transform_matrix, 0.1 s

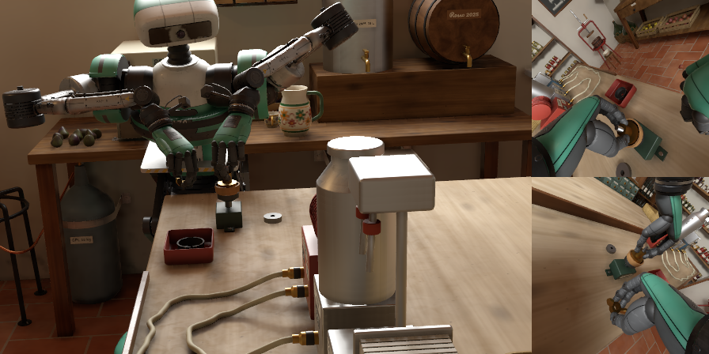R 442 49 73, -1 0 -100, 68 73 -1, 13, tips 16 30 124, 24 59 126, 7 56 125, -10 43 56, -22 42 51. L 542 166 121, -1 -1 -100, -94 35 0, 13, tips 15 -32 124, 24 -60 126, 7 -60 125, -10 -43 56, -22 -41 51. Base. Camera 2283 372 640, -95 -6 -29, -6 100 -4
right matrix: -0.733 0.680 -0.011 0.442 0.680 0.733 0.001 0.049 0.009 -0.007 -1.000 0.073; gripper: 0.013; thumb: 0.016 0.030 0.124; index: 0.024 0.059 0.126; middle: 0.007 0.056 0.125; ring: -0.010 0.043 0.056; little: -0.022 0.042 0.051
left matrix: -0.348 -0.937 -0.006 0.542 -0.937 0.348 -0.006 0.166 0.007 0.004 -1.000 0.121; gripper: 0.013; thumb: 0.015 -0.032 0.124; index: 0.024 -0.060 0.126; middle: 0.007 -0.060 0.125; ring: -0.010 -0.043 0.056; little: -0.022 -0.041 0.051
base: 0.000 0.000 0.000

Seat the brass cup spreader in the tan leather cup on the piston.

right matrix: -0.733 0.680 -0.011 0.442 0.680 0.733 0.001 0.049 0.009 -0.006 -1.000 0.073; gripper: 0.000; thumb: 0.017 0.038 0.122; index: 0.023 0.051 0.123; little: -0.021 0.041 0.052
left matrix: -0.348 -0.937 -0.004 0.542 -0.937 0.348 -0.006 0.166 0.007 0.002 -1.000 0.110; gripper: 0.000; thumb: 0.015 -0.034 0.123; index: 0.024 -0.059 0.125; middle: 0.007 -0.059 0.125; little: -0.021 -0.041 0.051
